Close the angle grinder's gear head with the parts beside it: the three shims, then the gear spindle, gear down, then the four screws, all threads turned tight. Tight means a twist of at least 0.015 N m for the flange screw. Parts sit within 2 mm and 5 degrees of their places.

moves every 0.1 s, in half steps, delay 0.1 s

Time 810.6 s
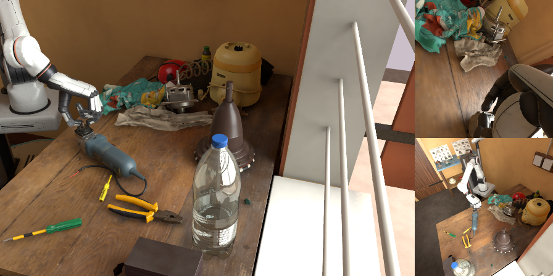C535 R407672512511596473592500539000t524555655i526579657m509562605r486557594l470555585e322587600

R502498500500548500500t500500499i500499499
R502498500498556500500t501502498i501497498m499500499r500500499l500501499
R501500502498556501500m500500496r500500496l501501497
R501498502496552501500t500503498m500500495l501501496
R501498502496546499500i500496498m500500495r500500496l501501496
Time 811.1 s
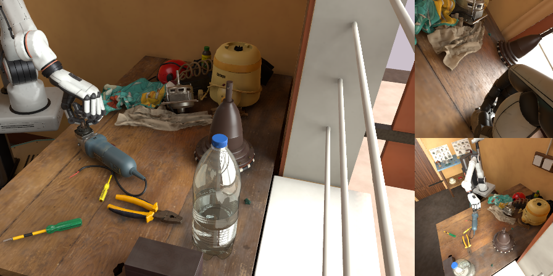C535 R406672512497596472600501493000t525556654i527578657m509562602r486557591l470556582e318585610

R500498500496542499500t500504498i500495497m500500495r500500496l500501497
R500496500498526500500t501505498i501495497m500500496r500500496l500501497
R501496502498510500500m500500496r500501496l500501497
Rt501504498m500500496r500501496l500501497
Rt500502499i500497498m500500496r499501496l500501497
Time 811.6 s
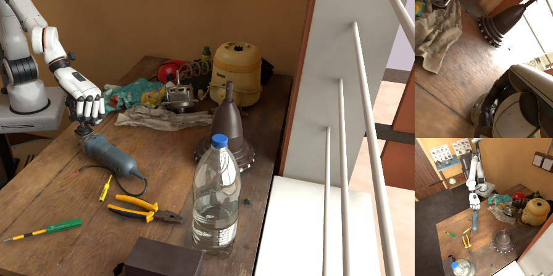C535 R406672512491596473595500468000t524556654i526578657m509562595r486558585l470558577e316584613

Ri500498499m500501497r499502498
Rm500501500
Rm500500502r500501501l501499501
R500494500r500500502
hold
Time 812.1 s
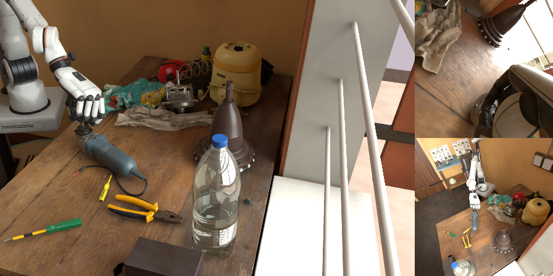C535 R406671512491596473595500468000t524556654i526578657m509562593r486559583l470558575e316584613

Rm500500501l500500501
hold
Rm500500501
R500498502500498500500t500501499
Rt500501500i500499500
R500500502500492500500t500499500i500501500m500500499
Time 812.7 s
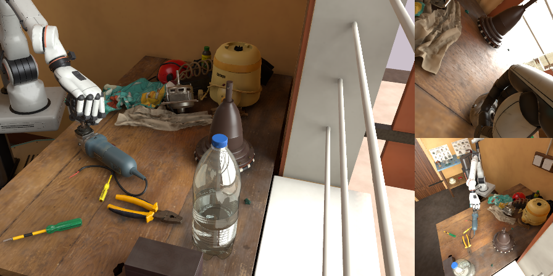C535 R406671512491596472595500469000t524556654i526577657m509562594r486559584l469558576e316584613

R500500502500476500500t500498500i500502500
R498500501500462500500
R496500501502454500500i500502500m500500503r500499503l500499502
R496500499502448499500t500499500r500498506
R498500500502446499500m500500503r500498507l500500502
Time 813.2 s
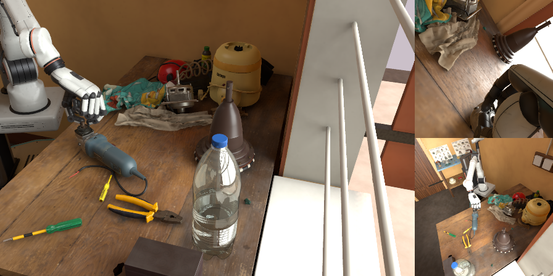C535 R407671512501595470600500504000t524554654i526580657m509562596r486558587l469557578e318585608

R498500500502440499500m500500503l501500502
R498500500502444500500m499500503r500500503l501500502
R498500500502468500500m499500503r500500502l500500502
Rm500500503l500500502
R498500500m500500503r500500501l500500502
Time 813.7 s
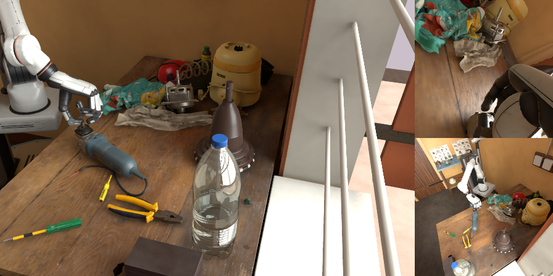C535 R407671512512595472592500540000t524554654i526581657m509562600r486557593l469557581e322587599

R498500500502500500500m500500503l501500502
Rm500500503
Rm500500503l501499501
Rl500499501
Rl500499501
R500500502
